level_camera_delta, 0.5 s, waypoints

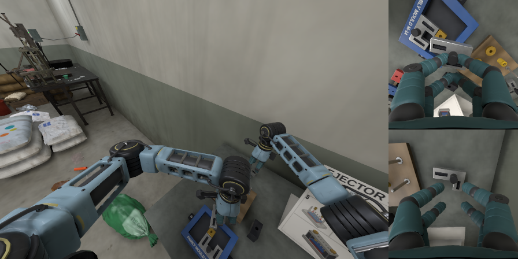R 304 542 392, 0 100 0, 72 0 69, 26, tips 19 -21 131, 19 21 131, -19 21 131, -19 -21 131. L 97 490 168, 1 100 -1, 9 1 100, 8, tips 18 12 130, 19 -13 130, -19 -5 130, -19 5 130. Base. Camera 623, 0 62 78, 100 0 0

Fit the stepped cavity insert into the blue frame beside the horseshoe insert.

R500500500500500500501t500499500i500501500m500501500r500499500 L507512449500548500492t500472483i500543464m500539465r500462465 B500500500
